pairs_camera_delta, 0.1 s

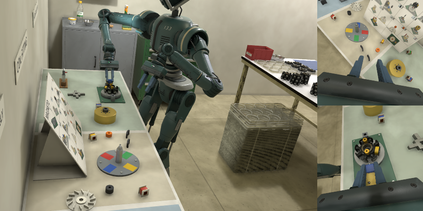R -297 -156 1938, 8 96 -27, -95 0 -30, 21. L -68 -81 1459, -49 86 -13, -78 -37 51, 36. Base. Camera 1649, 14 -90 -42

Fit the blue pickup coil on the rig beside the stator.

R: position x=+0 y=+6 z=+4 rotation rx=-0.1 ry=-0.1 rz=+0.2 grip=-21 | L: position x=+0 y=+0 z=+0 | base forward=+0 left=+0 turn_left=+0.0
